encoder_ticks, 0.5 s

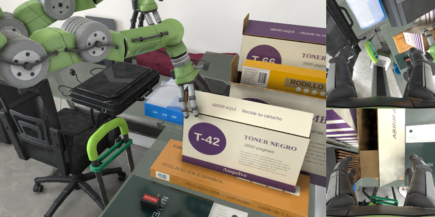R joints -25 55 23 8 132 89 -42, 721 -4 1027, 32 -25 -91, -71 -71 -6, 126, tips 18 -74 147, 18 74 147, -18 74 147, -18 -74 147. L joints 8 33 69 14 124 147 -139, 636 262 1192, 7 -4 -100, 29 -96 6, 126, tips 18 74 147, 18 -74 147, -18 -74 147, -18 74 147. Torso joints 828. Camera 274 -805 1562, 31 79 -52, 93 -37 0
1767,2668,2312,2142,3546,3065,1567,126,18,-74,147,18,74,147,-18,74,147,-18,-74,147,2138,2424,2836,2204,3459,3717,465,126,18,74,147,18,-74,147,-18,-74,147,-18,74,147,828

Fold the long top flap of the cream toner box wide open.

1768,2689,2227,2169,3564,3010,1600,126,18,-74,147,18,74,147,-18,74,147,-18,-74,147,2138,2423,2836,2203,3459,3718,465,126,18,74,147,18,-74,147,-18,-74,147,-18,74,147,828
